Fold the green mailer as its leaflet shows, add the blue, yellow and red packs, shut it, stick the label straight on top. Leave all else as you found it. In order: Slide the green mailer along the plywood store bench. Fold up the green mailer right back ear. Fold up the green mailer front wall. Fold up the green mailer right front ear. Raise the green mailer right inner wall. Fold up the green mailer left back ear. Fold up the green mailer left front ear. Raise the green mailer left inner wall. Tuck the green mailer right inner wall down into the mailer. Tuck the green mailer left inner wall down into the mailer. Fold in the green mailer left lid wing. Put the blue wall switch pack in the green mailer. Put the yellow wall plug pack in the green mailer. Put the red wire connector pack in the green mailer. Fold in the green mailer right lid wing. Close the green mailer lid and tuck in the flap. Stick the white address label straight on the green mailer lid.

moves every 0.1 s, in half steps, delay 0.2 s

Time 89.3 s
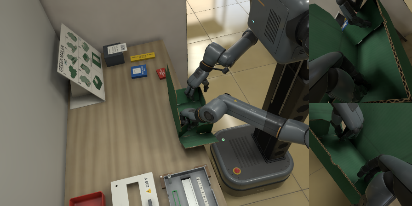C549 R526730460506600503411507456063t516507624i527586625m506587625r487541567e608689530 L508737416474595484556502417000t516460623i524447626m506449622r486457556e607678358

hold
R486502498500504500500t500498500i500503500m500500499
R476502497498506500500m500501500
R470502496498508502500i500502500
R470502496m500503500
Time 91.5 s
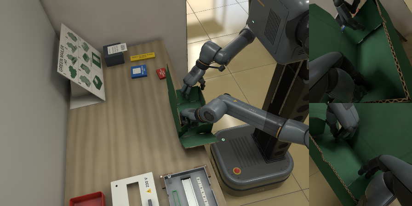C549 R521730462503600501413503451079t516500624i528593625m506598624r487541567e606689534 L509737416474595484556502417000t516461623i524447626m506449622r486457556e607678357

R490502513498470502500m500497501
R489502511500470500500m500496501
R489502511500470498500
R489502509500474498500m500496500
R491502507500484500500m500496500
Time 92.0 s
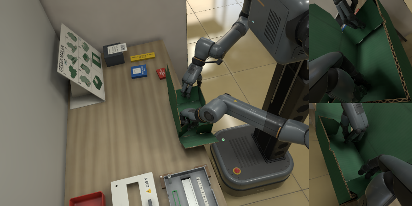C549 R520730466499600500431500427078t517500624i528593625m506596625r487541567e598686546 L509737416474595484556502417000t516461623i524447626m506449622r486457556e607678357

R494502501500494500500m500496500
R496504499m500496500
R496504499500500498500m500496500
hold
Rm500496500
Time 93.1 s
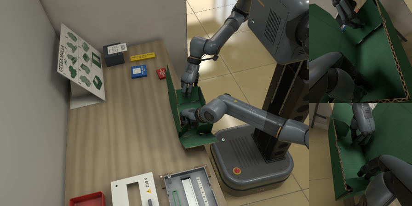C549 R518730467499600500447499415066t517507624i527585625m506594624r487541567e590683553 L509737416474595484556502417000t516461623i524447626m506449622r486457556e607678357

R488504496500478502500t500509500i500501500
R488504498500478502500t500509500
R488504498499478504500t500505500i500500499
R488504496499478504500t501501499i499492499m500497499r500500499
R486504496500478502500r500500498
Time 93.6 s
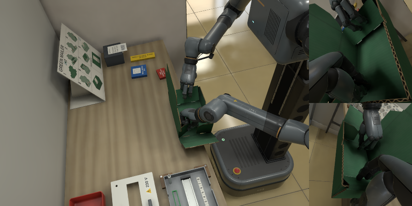C549 R517731466496600499465498407049t517520624i526577625m506595625r487541567e582679557 L509737416474595484556502417000t516461623i524447626m506449622r486457556e607678357

R486502496500478502500t500501499i499492500m500496500
R488504498500476502500r500500498
R488504498500478502500t500502500i500495500m500498500
R488504498500478502500t500502500i500495499m500498500
R488504498500478502500t500502500i500495499m500498500
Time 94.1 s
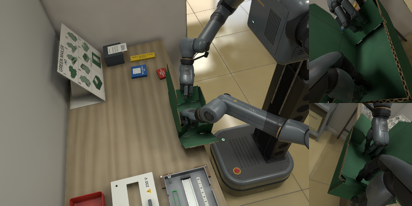C549 R515731466493600497488496401041t517524623i526572625m506590625r487541565e573676560 L509737416474595484556502417000t516461623i524447626m506449622r486457556e607678357

R486506498502478502500t500502500i500495499m500498500
R486506498501478504500t500502500m500498500
R488506498501478504500t500502500i500495500m500498500
R490512501509486505500t500502500m500498500
R494518499517496508500i500495500m500498500
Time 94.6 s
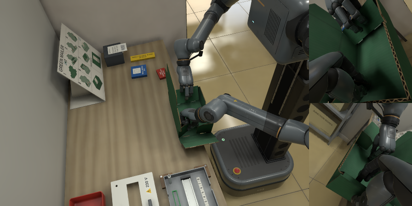C549 R513731465491599496509497400035t517527623i526569624m506588625r487541564e565672560 L509737416474595484556502417000t516461623i524447626m506449622r486457556e607678357

R496522497521500511500t500502500i500495499m500498500
R498520498521500513500t500502500i500495499m500498500
R496514499515500508500t500503499i500495499
Rm500498500
Ri500496500
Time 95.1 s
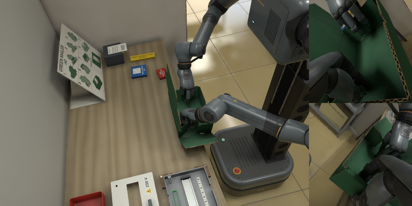C549 R512734465483598507514509401030t517529623i525566624m506585625r487541564e562674557 L509737416474595484556502417000t516461623i524447626m506449622r486457556e607678357

Rt500502500
Rt500503499i500496499m500498499r500500499 L507542493
R496508503t500505499i500495498m500497499 L507536493
Rt500506499i500494499m500497500 L507530493
R495506505t501507499m500497500 L505524495
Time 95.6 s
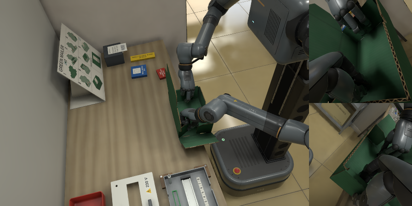C549 R512735465480597511514514402026t517531622i525564625m506583625r487541563e562674557 L509737416474595484556502417000t516461623i524447626m506449622r486457556e607678357

Rt501508498i499494499 L505518495
R495506505t501509498i499492498m500497499r500500499 L503512496
R495506505t501510497m500496499 L503508496
R497506506t501510497i499491497 L502508498
R497506506498500500500t501511497i499491498m500497500 L500508498
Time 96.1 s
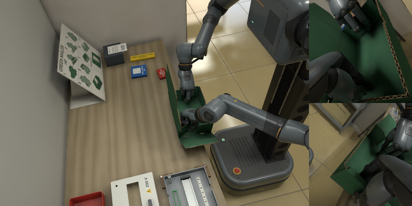C549 R512735465481597511514514402020t517534622i525562624m506578624r487541562e562674557 L509737415476596484556500417000t516461623i524447626m506448623r486457556e607677357

R499506506493500505500t501512496i499490497m500497500
R501506508486500512500t501513496i499489497m500497500
R501506510484500516500t502514495i499488496m500496499
R501506510484500516500t502515495i499487496r500500499
R501506508484500516500t503515495i499486495m500497499
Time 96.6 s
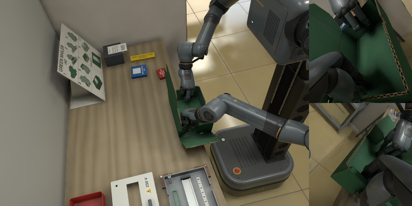C549 R512735466476597507514510402014t517536622i525560625m506573623r487541561e565673559 L509737415476596484556500417000t516461623i524447626m506448623r486457556e607677357

R501508508486500516500t503515495i499484495m500497500
R501508508486500516500t503515495i499483494m500497500r500500499
R499506508486498516500t503516494i498481493m500497499
R499506508491498511500t504517493i498480493m500497499
R497506506497500504500t504518493i498479492m500497499
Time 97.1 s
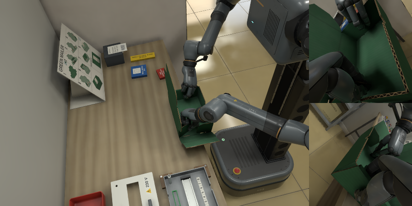C549 R512735467462592493514498401009t516540621i525561625m506568622r487541560e575672564 L509737415476596484556500417000t516461623i524447626m506448623r486457556e607677357

Rt504519493i498478492m500497500r500500499
Rt505520492i498477491
hold
Rt505522490i498476490m500497499r500501499
R496506503502500498500t504517493i498481493m500498499
R496506499509500491500t501506498i499493498m500499500r500500501
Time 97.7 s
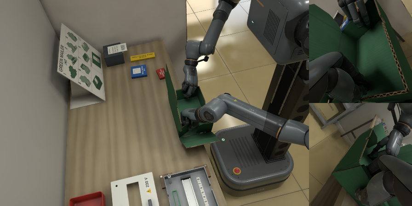C549 R512735467458590489515494401005t516541622i525561626m506564622r487542558e577671566 L510737415476596484556500417000t516461623i524447626m506448623r486457556e607677357

R495506495516500484500t500499500i500501500m500501500r500499501
R495506493521502479500t500499500i500501500m500502500
R495506491521502477500i500501500
R495506491521500477500
R497506492519500476500m500499500e458512468
